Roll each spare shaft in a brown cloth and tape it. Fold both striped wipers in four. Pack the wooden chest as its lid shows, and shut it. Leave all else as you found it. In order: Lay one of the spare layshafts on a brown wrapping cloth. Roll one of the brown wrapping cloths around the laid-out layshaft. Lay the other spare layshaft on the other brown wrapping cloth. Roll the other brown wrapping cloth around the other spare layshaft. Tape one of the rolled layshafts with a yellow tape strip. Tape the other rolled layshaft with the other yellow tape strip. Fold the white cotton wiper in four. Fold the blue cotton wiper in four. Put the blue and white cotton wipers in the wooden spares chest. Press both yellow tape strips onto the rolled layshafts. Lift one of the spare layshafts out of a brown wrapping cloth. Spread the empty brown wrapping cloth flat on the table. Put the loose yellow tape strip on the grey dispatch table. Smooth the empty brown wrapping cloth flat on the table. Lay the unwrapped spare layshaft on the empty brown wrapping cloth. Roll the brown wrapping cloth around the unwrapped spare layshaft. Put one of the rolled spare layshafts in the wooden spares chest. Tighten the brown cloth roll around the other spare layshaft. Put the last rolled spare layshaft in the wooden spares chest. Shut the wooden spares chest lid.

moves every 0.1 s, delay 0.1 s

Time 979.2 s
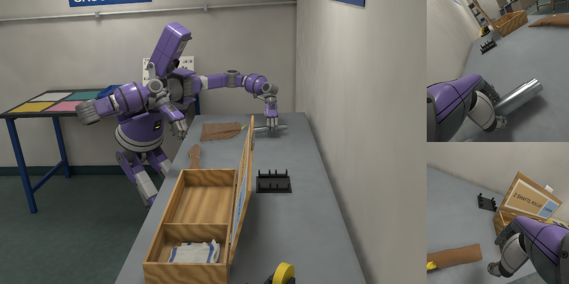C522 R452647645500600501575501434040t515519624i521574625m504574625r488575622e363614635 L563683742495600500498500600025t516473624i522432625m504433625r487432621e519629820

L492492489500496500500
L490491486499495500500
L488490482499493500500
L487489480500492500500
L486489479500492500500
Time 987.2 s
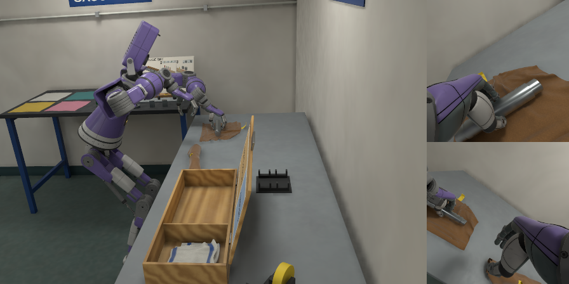C522 R457647720499600500600501490040t515519624i521574625m504574625r488575622e390613661 L494689775500600492400501506025t515473624i522432625m504433625r488433622e452633854

hold
hold
Lt503467488i499519494m500512496
L500495500
hold
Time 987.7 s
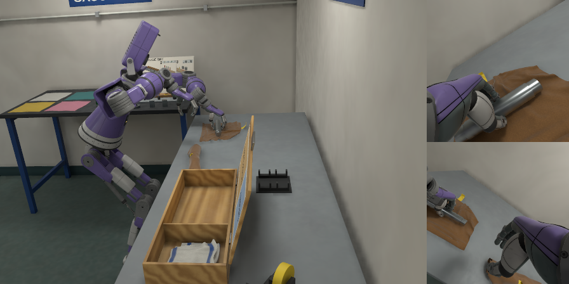C522 R457647720499600500600501490040t515519624i521574625m504574625r488575622e390613661 L494689775500600492400501506025t516473625i522432626m504433626r488433622e452633854

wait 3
L499496500
hold
L499497500
hold
hold
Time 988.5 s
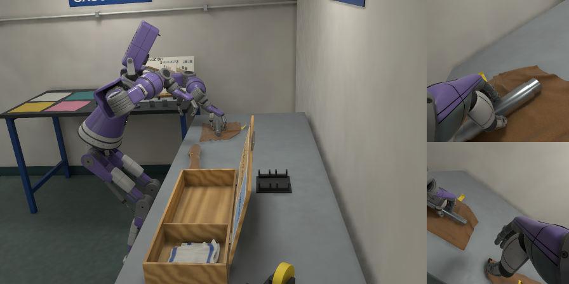C522 R457647720499600500600501490040t515519624i521574625m504574625r488575622e390613661 L494689775500600492400501506025t516473625i522432626m504433626r488433622e452633854

hold
L500499500r500504499
Lt501477492i499513496m501507497r500501499
Lt500496498i499501499m500497499r500495500
Lt499509499i499492499m500492499r500491500
Lt499511500i500491500m500491500r500490500
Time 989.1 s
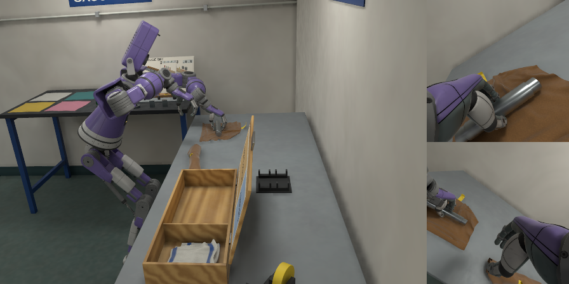C522 R457647720499600500600501490040t515519624i521574625m504574625r488575622e390613661 L495689775500600492400501506026t516473625i521431626m504432626r488432621e452633854

L499499501500500501500t499512500i500492500m500491500
Lt500506500i500496500m500496500
Lt500501500i500499500
Li500501500
hold
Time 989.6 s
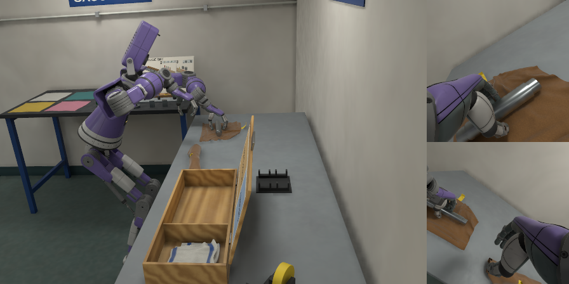C522 R457647720499600500600501490040t515519624i521574625m504574625r488575622e390613661 L495689775500600491400500506047t515485624i521422625m504422625r488422621e452633854

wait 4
L500501500
hold
hold
hold
R501502502t500505500i500495500m500496500r500495500 L501497500
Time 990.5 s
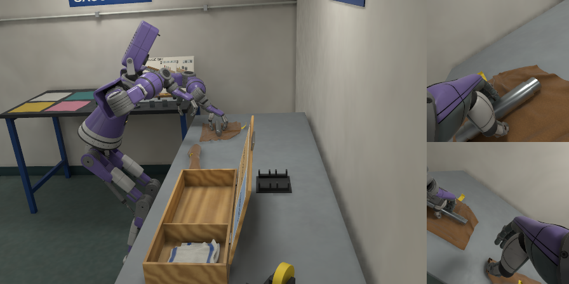C522 R457647720499600500600501490040t515519624i521574625m504574625r488575622e390613661 L494689775500600491400500506046t515484624i521423625m504422625r488422621e452633854

R502504504t501508499i500496500m500498500 L500494500
R503507506t500502500i500499500r500499500 L500489500501500500500
R504509507t500503500i500498500m500499500r500499500 L500486500e501490499
R506511509500499500500t501512497i500492498m500496499 L500482500501500500500e502486497
R507513511t500501500i500499500m500499500 L499480501502499500500
